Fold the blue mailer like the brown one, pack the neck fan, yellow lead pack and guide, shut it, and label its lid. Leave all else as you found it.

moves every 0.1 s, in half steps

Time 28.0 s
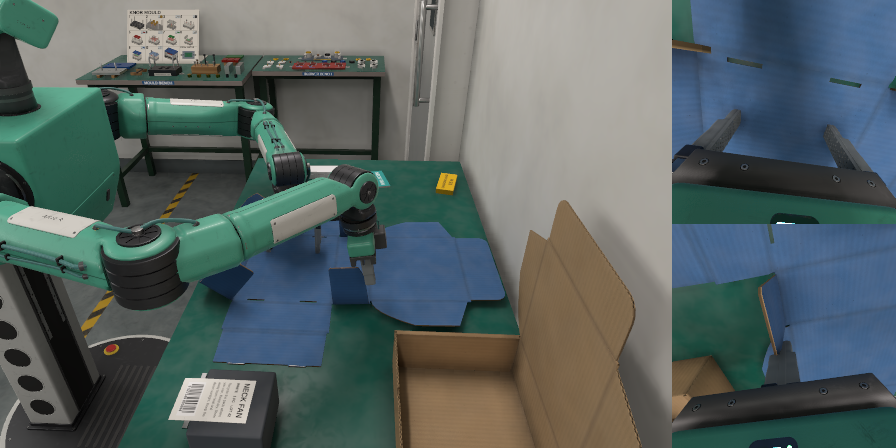C532 R514651440517598499506500600000e431596382 L469668491500600500600500494109e437616579

R457466503
R449468502
R442472504499500502500
R438480503
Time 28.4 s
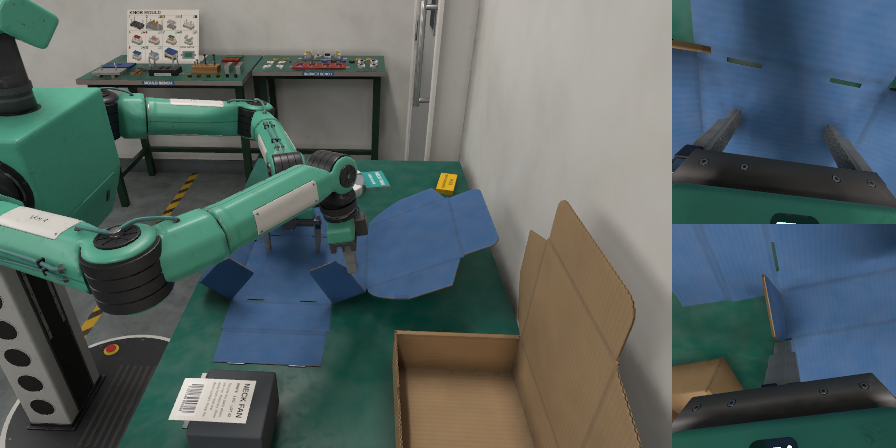C532 R504643441519598499506500600000e428593376 L469668491500600500600500494109e438616579

R436488504
R436498504
R436506504
R436516504
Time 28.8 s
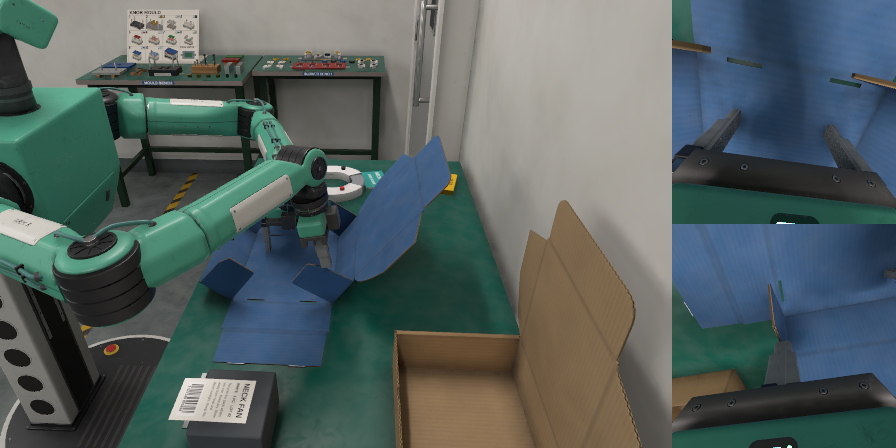C532 R491642442519598499506500600000e424592369 L469668491500600500600500494109e438616579

R437520505
R444524503
R455526504
R467526504
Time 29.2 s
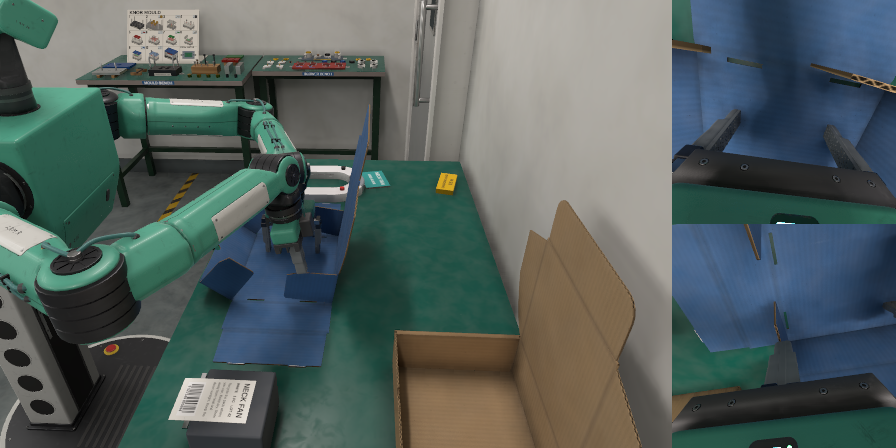C532 R479647443518598499506500600000e421594364 L469668491500600500600500494109e438616579

R478522503e496502494
R489514501e500500500
hold
hold
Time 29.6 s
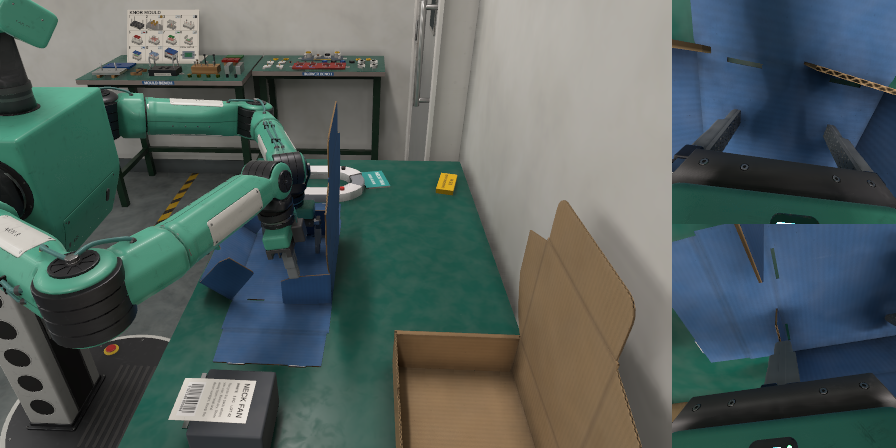C532 R476649443518598499506500600000e421594363 L469668491500600500600500494109e437615579

R500502500
hold
L496518501
L497496501
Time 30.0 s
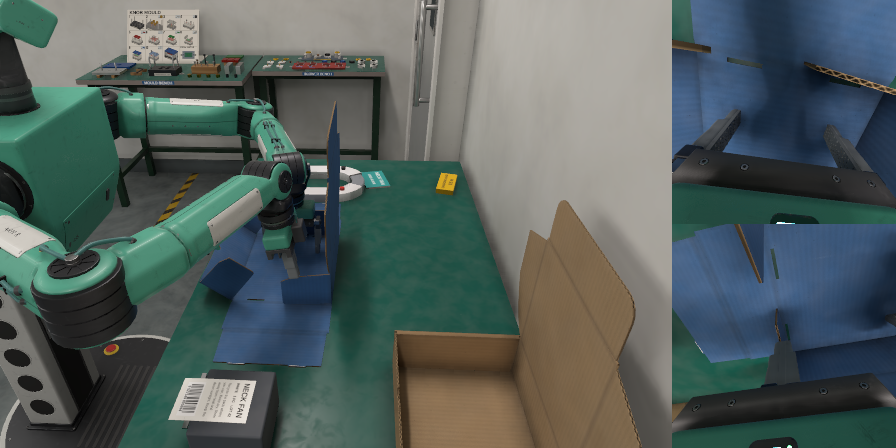C532 R476649443517598499506500600000e421594363 L469668491500600500600500494109e437615579

L497464501500500500496
L497424501500500500500
L495398503500500500496
L481398513
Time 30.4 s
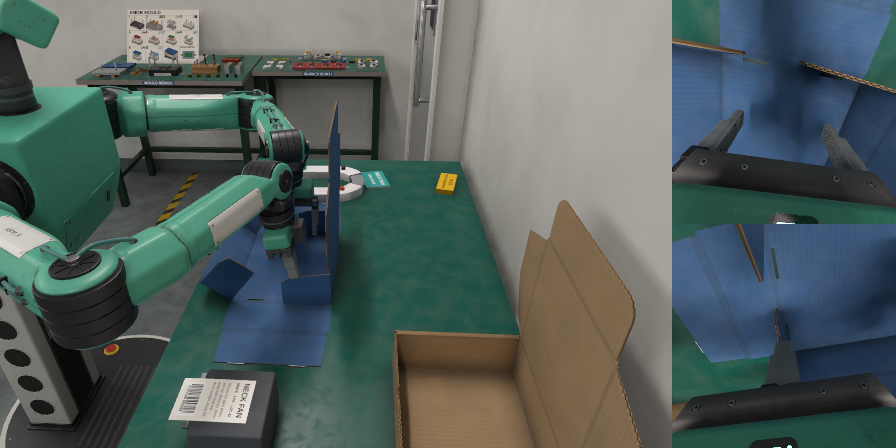C532 R476649443517598499506500600000e420594363 L468652492500600500600500494102e438609579

L463408524500500500496
L442428536
L426450546e480462555
Re501502503 L419476556e470458568
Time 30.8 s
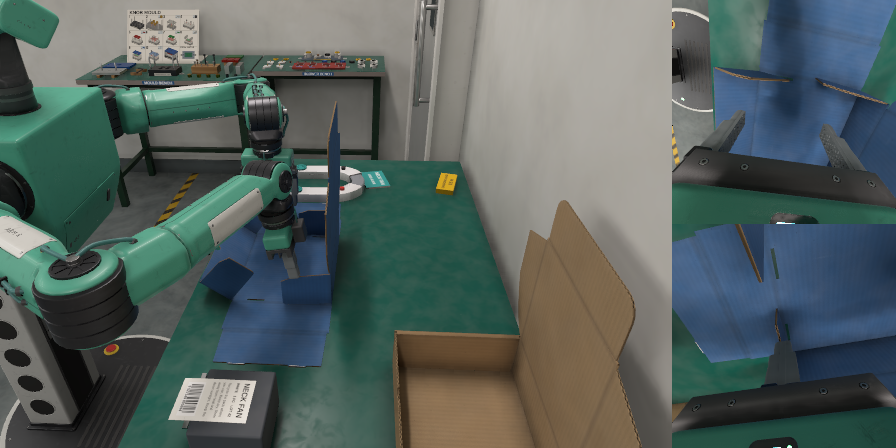C532 R476649443517598499506500600000e420594363 L455638500500600500600500494098e435601588

L423496561e464480572
L445522554e468510559
L475542538e476522541
L500542519
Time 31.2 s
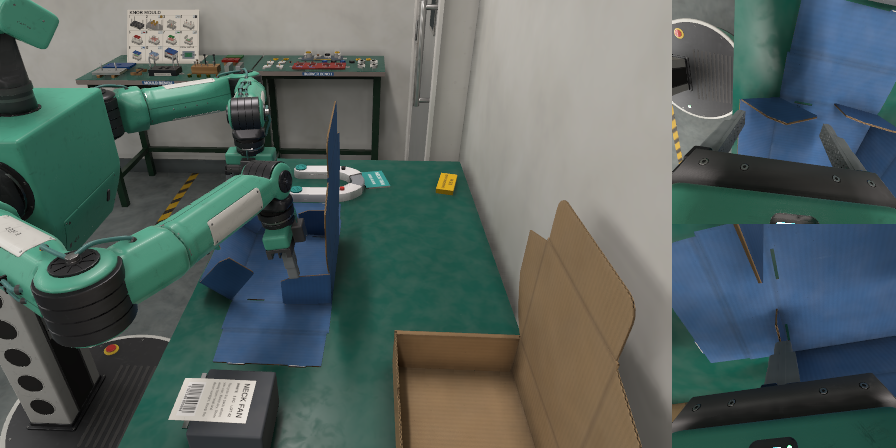C532 R476649443517598499506500600000e420594363 L446644510500600500600500494098e429600600

L519524506
L537506497
L552494496
L571494496
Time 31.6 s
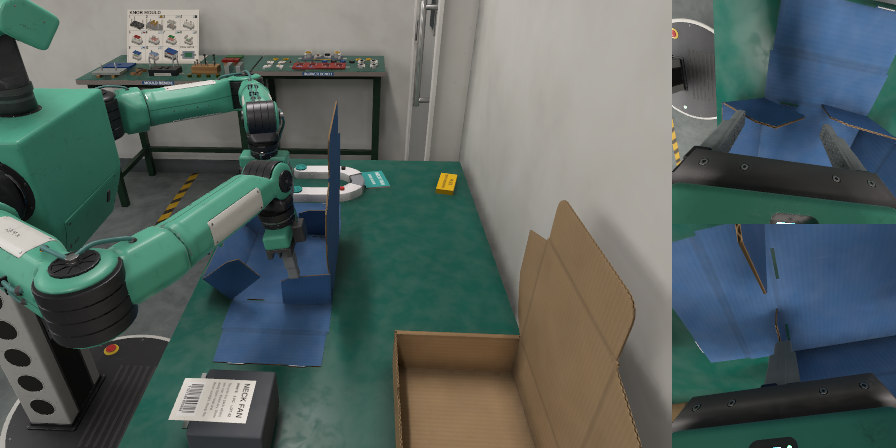C532 R476649443517598499506500600000e420594363 L455645510499600500600501494098e429602599

L581502497
L573512496
L553518498501500498494
L530522499500500500500
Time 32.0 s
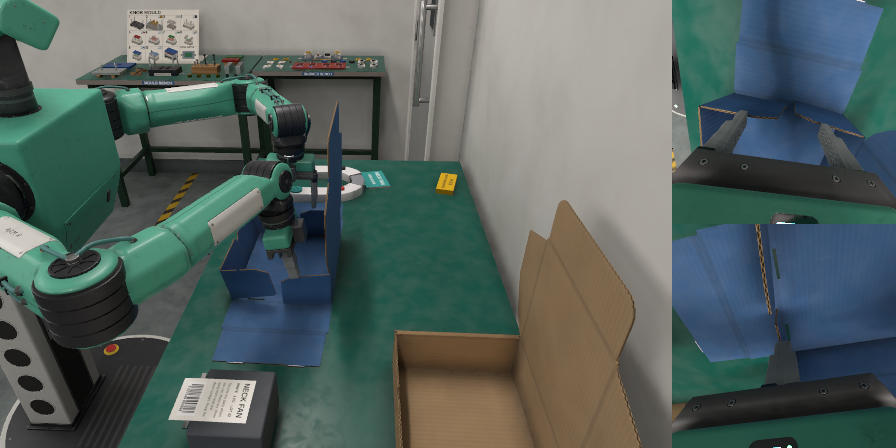C532 R476649443517598499506500600000e420594363 L469647509499600500600501494092e432603594

L511522499499500502477
L501522498
R501498496 L499518497
R500484479499500502500
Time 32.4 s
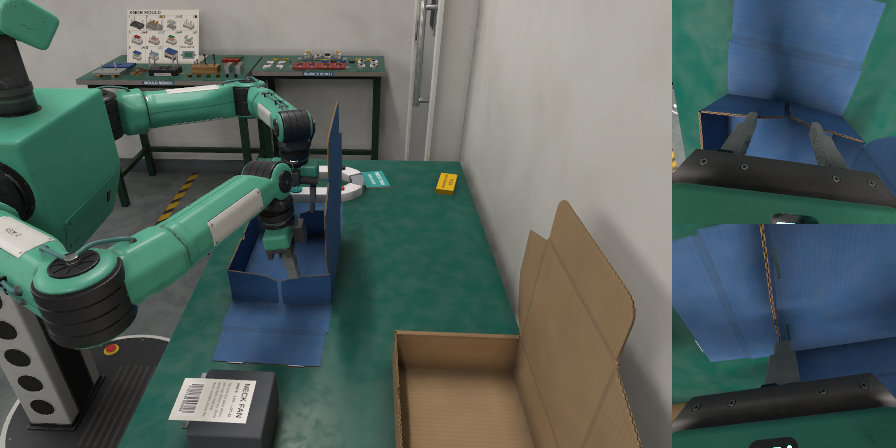C532 R476649442517599499506500600000e420594363 L470650509498600500600502494068e433604593

R501470458501500504500 L494514498
R493474430502500507500
R481492408501500509500
R476508398499500508500
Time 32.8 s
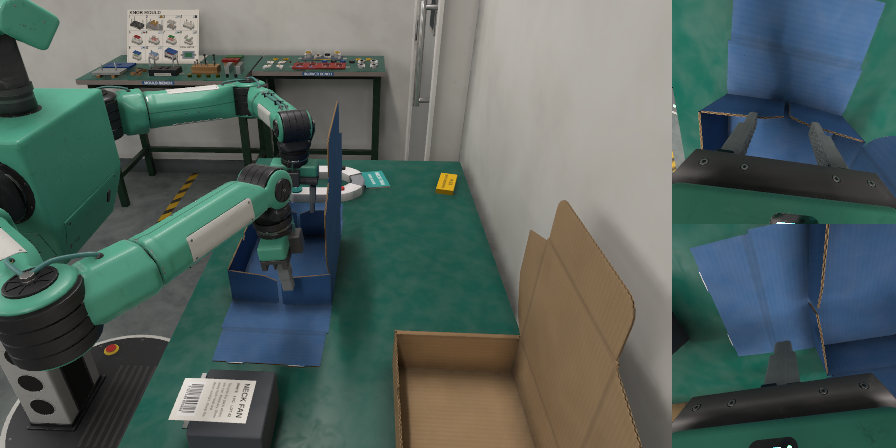C532 R474646426512599500506499600000e413593354 L470650509498600500600502494068e433604593

R476518398499500508500
R474530403499500508500
R471538409499500508500e442512452
R471550419499500508500 Le500500500
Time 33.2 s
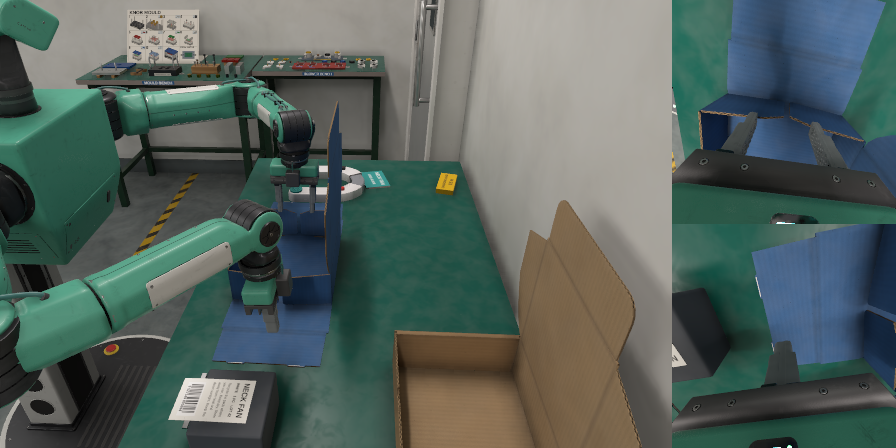C532 R468653405506600500506500600000e400596342 L470650509498600500600502494068e433605593

R473556433501500509500
R479560453499500508500
R488556473500500506500
R494546492
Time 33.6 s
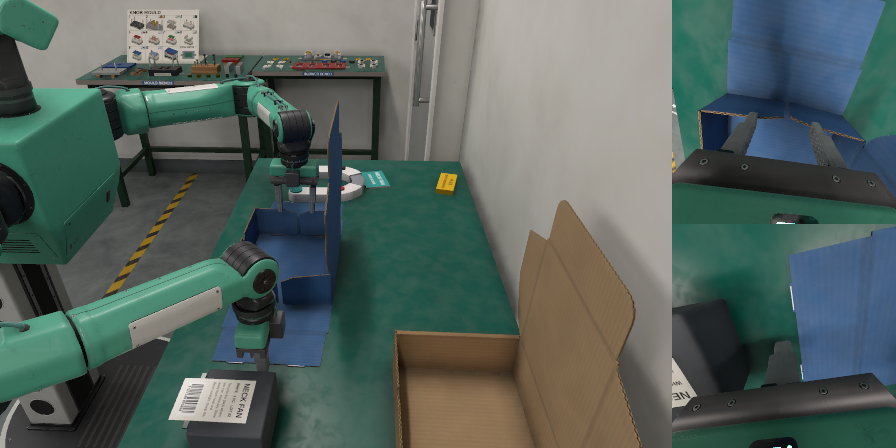C532 R465666396500600501506499600000e393601337 L470650508498600500600502494068e433603593

R496532499
R499516502
R499506502
hold
hold
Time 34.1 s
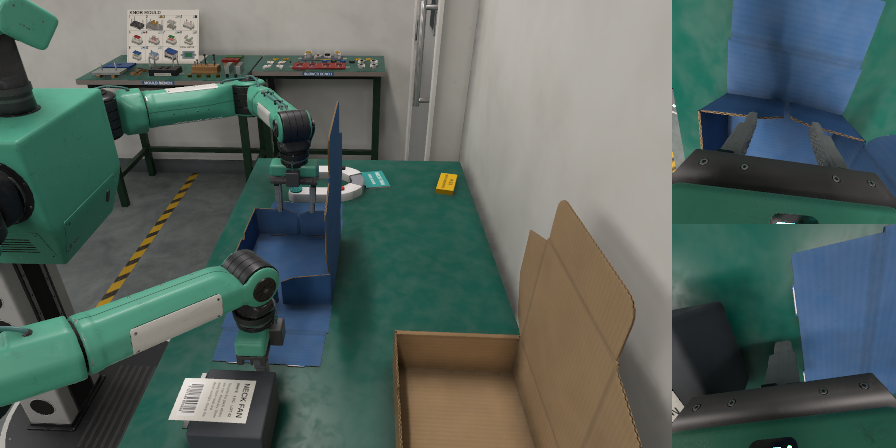C532 R464668396500600500506500600000e393602337 L470650508498600500600502494068e433603593

R496502513
R495500523
R496498526500500500500
R498496518
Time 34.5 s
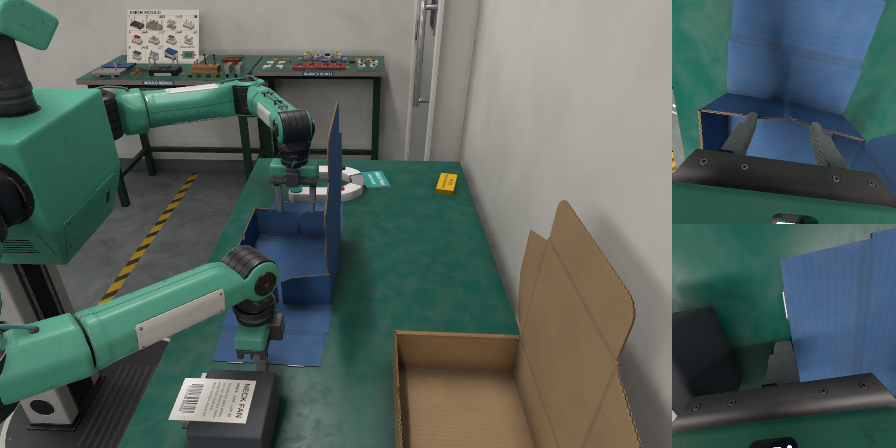C532 R464668399500600500506500600000e395602338 L470650508498600500600502494068e433603593

R499484510500502500500
R500468506
R500450515
R500436525
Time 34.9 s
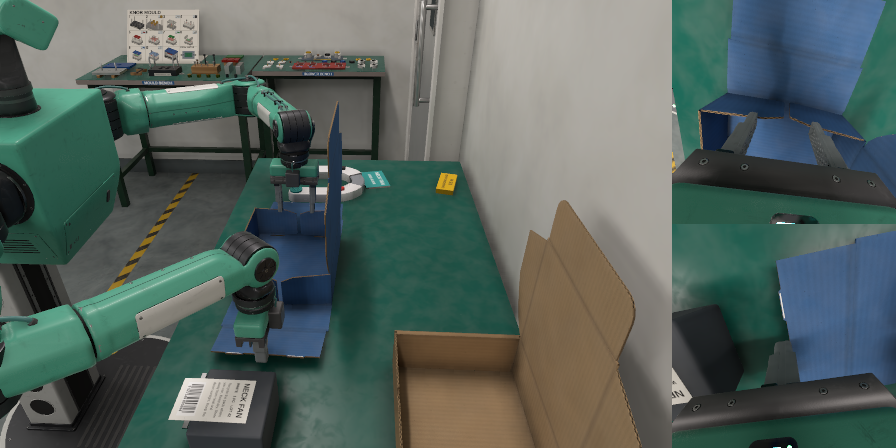C532 R464661401500600499507501600000e395600339 L470650508498600500600502494068e433603593

R503432543
R504442547
R500488506
R496536455
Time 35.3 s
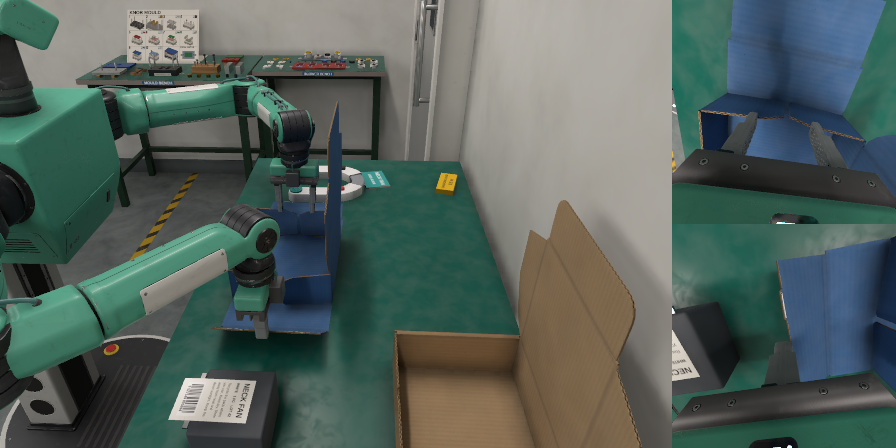C532 R464655403500600499507501600000e398597341 L470650509498600500600502494068e433603593

R495570450e473524481
R497574476e488522492
R497548495
hold
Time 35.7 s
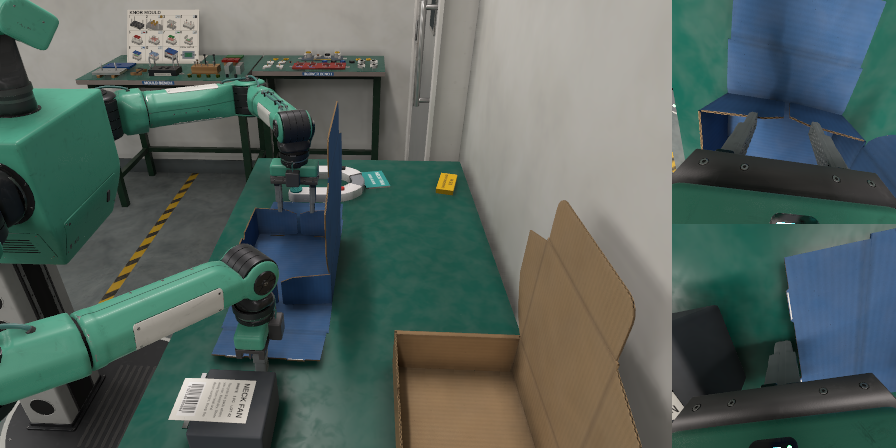C532 R464667398500600500507500600000e394602338 L470650508498600500600502494068e433603593

hold
R499498502
hold
R501502511
R501502517
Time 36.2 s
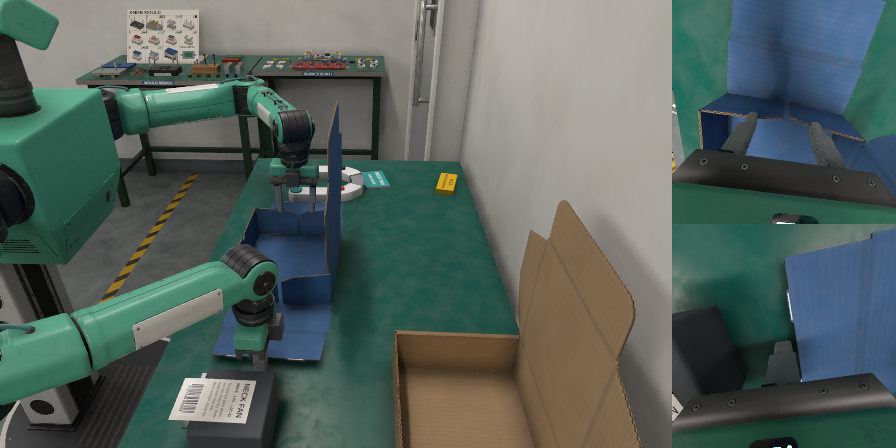C532 R464667399500600500507500600000e394602338 L470650508498600500600502494068e433603593

R499492516
R499478510
R499470510
R500464515503502499500
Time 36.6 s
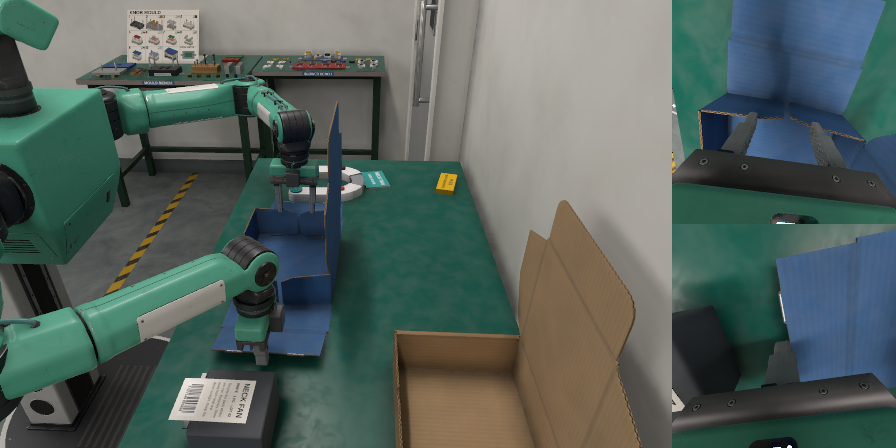C532 R464665401500600500507500600000e396601339 L470650508498600500600502494068e433603593

R501456523517502499500
R500448532530500499510
R502452539537500497508
R503462543539500496520
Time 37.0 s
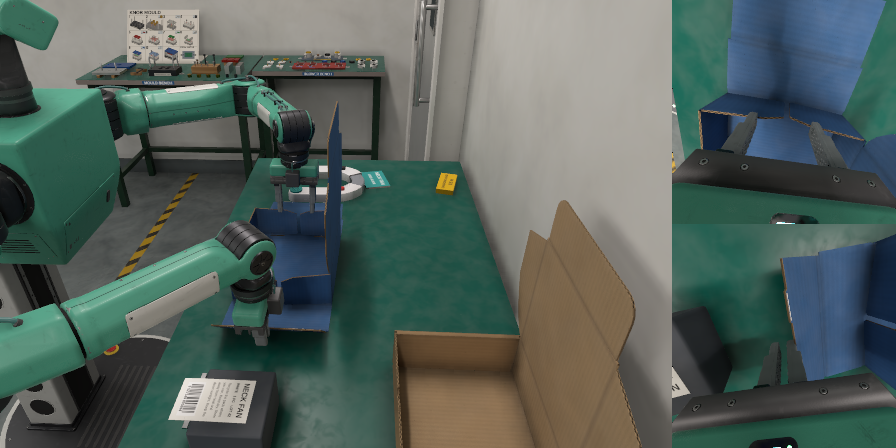C532 R464654406501598518508482598005e393600337 L470650508498600500600502494068e433603593

R502480545541500496500
R502494547541500496538e484518491
R502498539541500496500
R502490528539500498529
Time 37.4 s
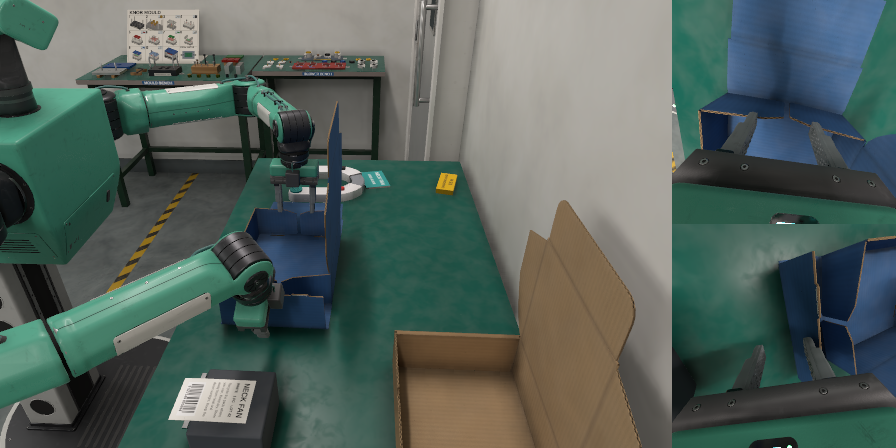C532 R465652415504589546507454589050e388604334 L470650508498600500600502494068e433603593

R502482532539500498500
R502476547537502495515
R504478564533508490500
R505484577526514483500
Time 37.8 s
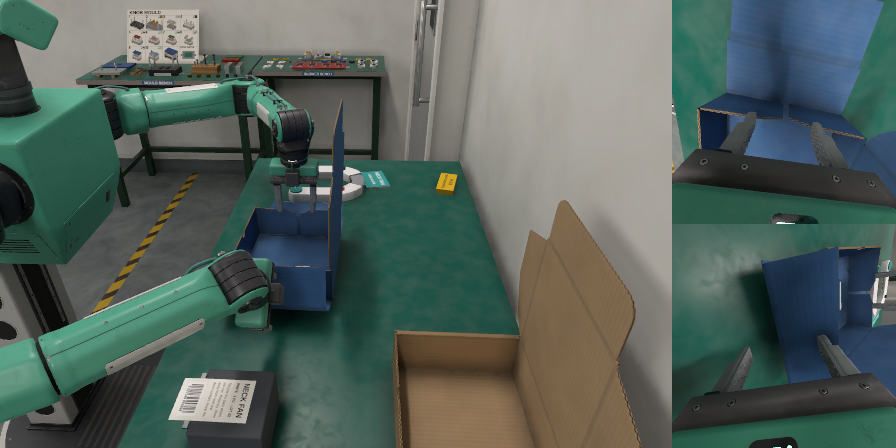C532 R466648424508573568506432573085e386609333 L470650508499600500600501494069e433603594

R505494582517520478500e503510503
R502502578505524477494e511498506
R502502572493524477500e525486512
R501500563483520480486
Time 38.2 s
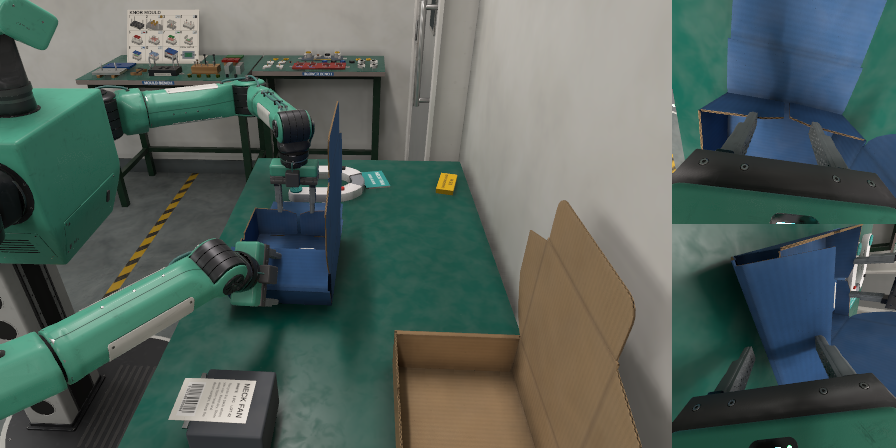C532 R467648440531566568506427568079e388608334 L470650508498600500600502494068e433604593

R501500549473514485500
R499506535465508491491
R500512521461504498500
R499518508460502502493
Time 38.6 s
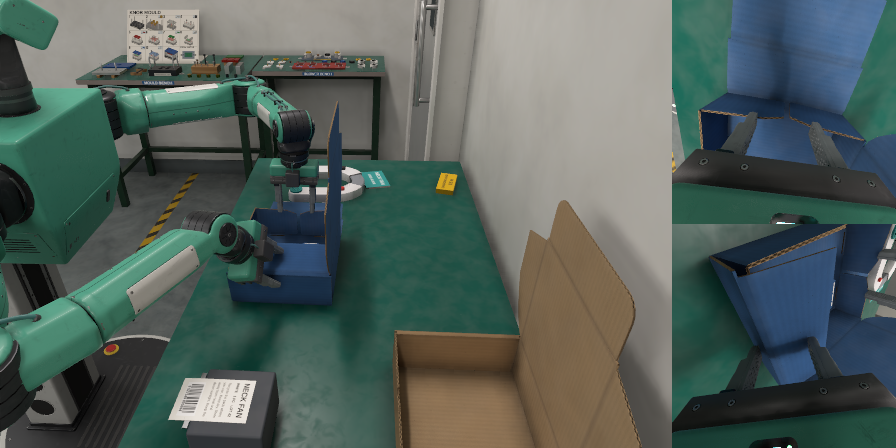C532 R468648448541577549506444583061e398604341 L470650508498600500600502494068e433603593

R499526502459500504500
R499534502459500504495
R500538500459500504500
R501542498459500504494e553484551
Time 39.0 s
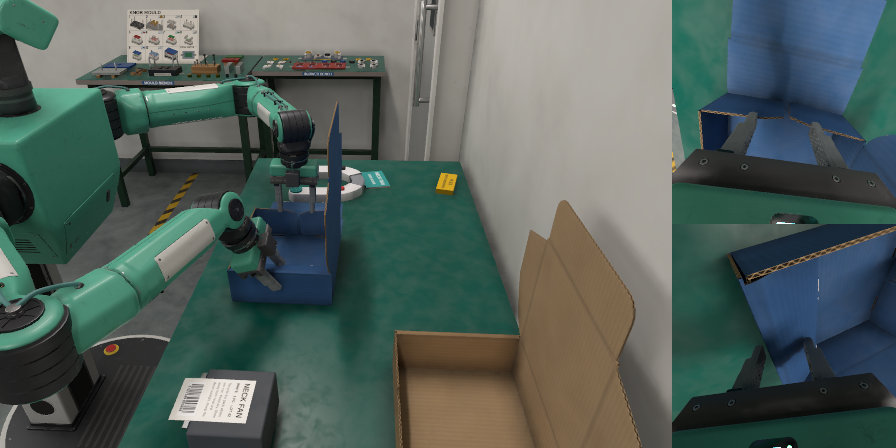C532 R468655448540588524507470595050e409600350 L470650508498600500600502494068e433603593

R499540496459500504500e550482554
R498538493459500504489e548484553
R499530485459500504500e541486549
R497518482463500503466
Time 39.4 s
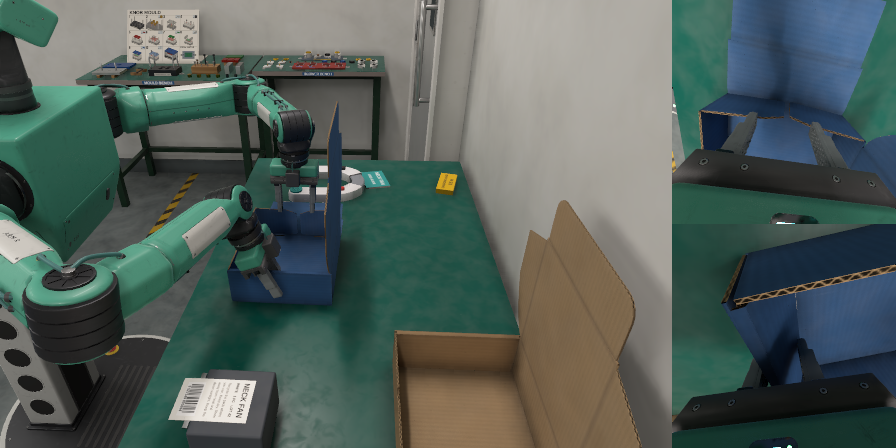C532 R468662447538593498507499600034e419596361 L470650509498600500600502494068e433603593

R497510482482500503500
R498506480501500503500
R497506482508500502500
R498504487504502501500 L494512498
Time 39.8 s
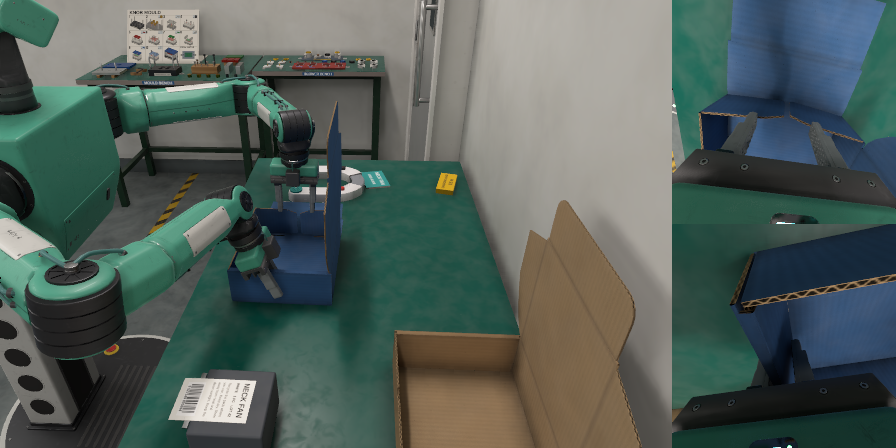C532 R468662445538592498507499600018e418596360 L470650509498600500600502494068e433603593

hold
hold
R498504493497500501500
hold
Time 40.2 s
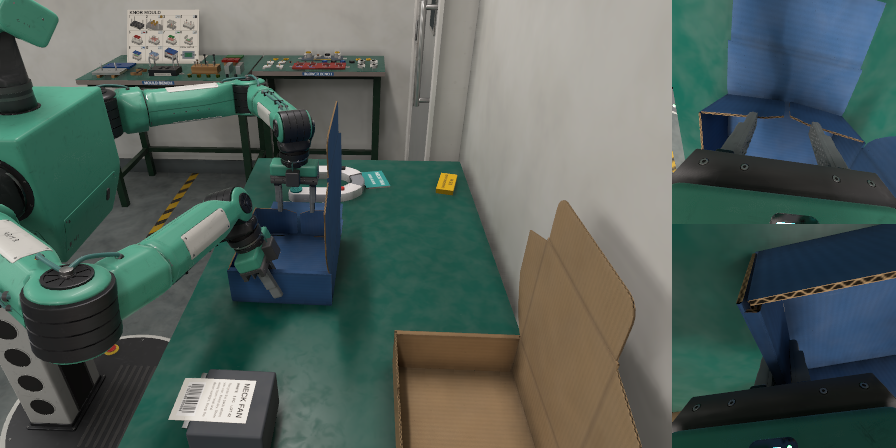C532 R468662445538592499507498600014e417596359 L470650509498600500600502494068e433603593

hold
hold
hold
hold
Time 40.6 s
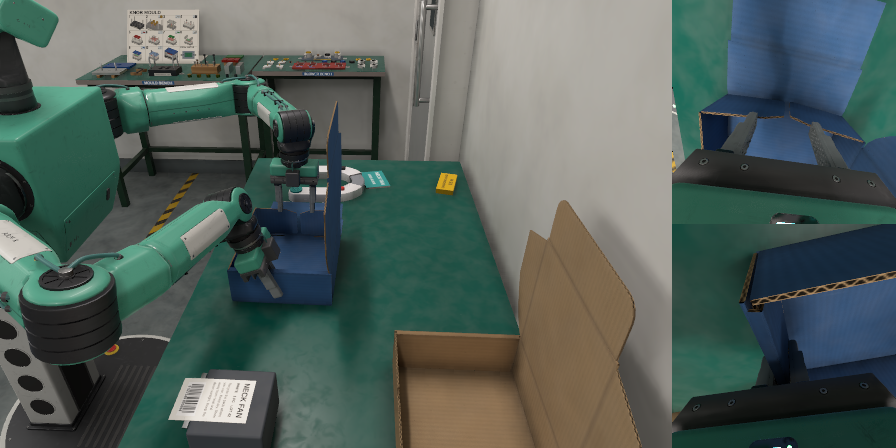C532 R468662445538592499507498600012e417596359 L470650509498600500600502494068e433603593

R498500493
R498496493
R497494495
hold
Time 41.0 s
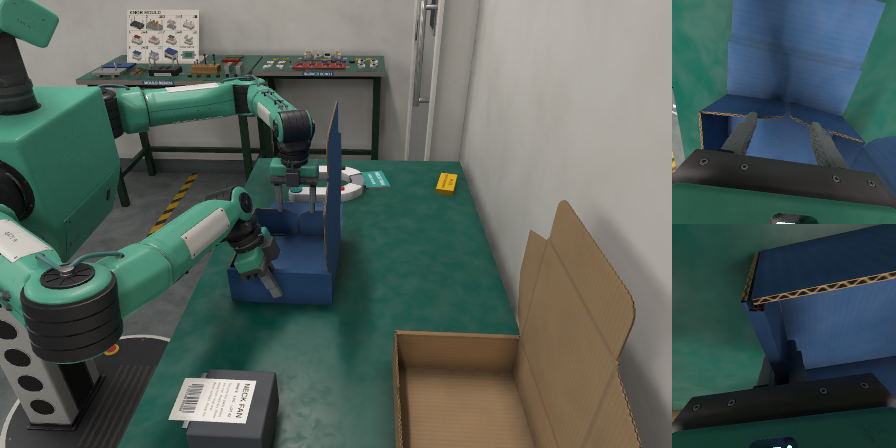C532 R467662445538593497508500600010e418596359 L470650509498600500600502494068e433603593

hold
hold
R499512497500500500507
R499528497
R499540497
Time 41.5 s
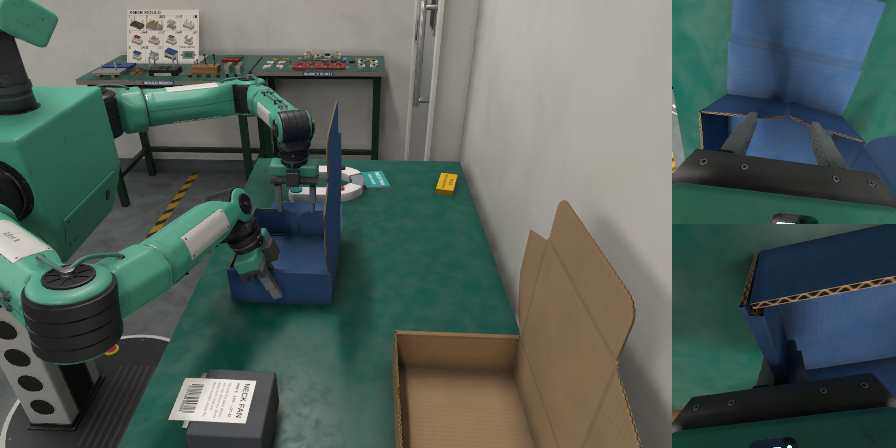C532 R467663445539592497508500600011e418597359 L470650509498600500600502494068e433603593

R499548497
R499540497
R499536496
hold
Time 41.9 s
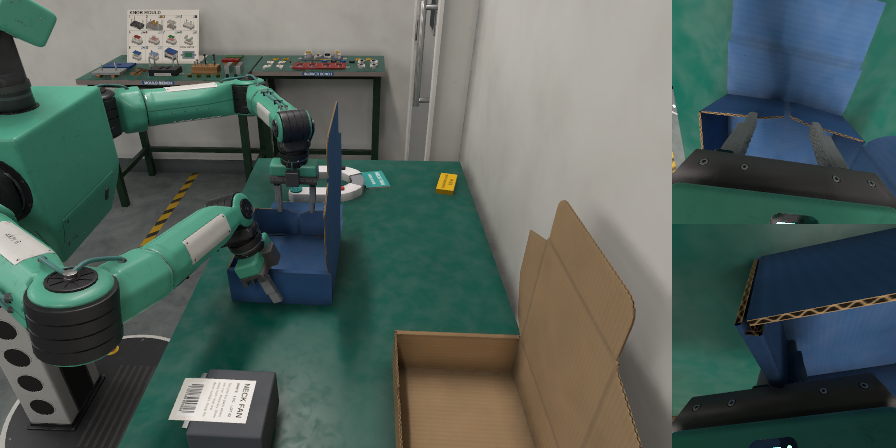C532 R467665445537593497508500600010e418598360 L470650509498600500600502494068e433603593

hold
R501510496501500498490
R501492496
R501488496
hold
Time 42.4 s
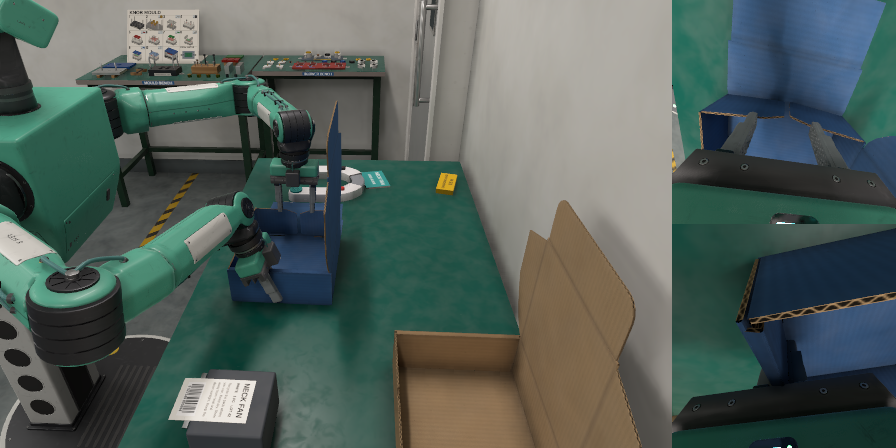C532 R467665444536593496508501600009e418598360 L470650509498600500600502494068e433603593

hold
R501492498503500497500
hold
hold
